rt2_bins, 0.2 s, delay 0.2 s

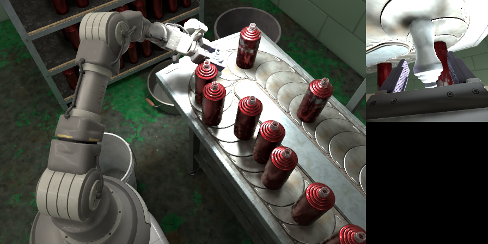R 652 309 838, 73 -26 -63, 34 94 1, 76. Camera 119 -348 1717, 27 47 -84, 85 -52 -2

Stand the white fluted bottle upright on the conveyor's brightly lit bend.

0 115 133 139 128 128 128 49
